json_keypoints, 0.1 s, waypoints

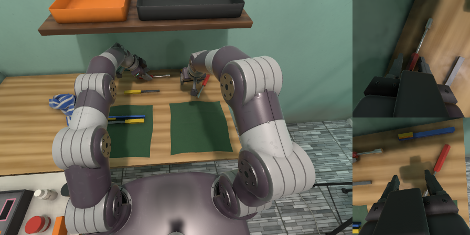R 572 -130 820, 50 2 -86, 4 -100 0, 70. L 681 81 788, 37 -42 -83, -93 -21 -30, 43. Base. Head -6 56. Camera 14 -7 1349, 55 -6 -83, -10 -100 0
{"right": {"points": [511.6, -132.7, 923.8, 570.2, -85.3, 820.2, 573.6, -175.2, 820.0]}, "left": {"points": [636.7, 131.6, 887.1, 651.4, 73.9, 778.2, 710.1, 87.5, 797.3]}, "base": [0.0, 0.0, 0.000], "head": [-0.099, 0.980]}

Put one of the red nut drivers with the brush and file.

{"right": {"points": [511.8, -133.0, 924.2, 570.4, -85.5, 820.6, 573.8, -175.5, 820.4]}, "left": {"points": [637.2, 131.1, 885.1, 652.0, 73.4, 776.3, 710.6, 87.0, 795.4]}, "head": [-0.082, 0.975]}
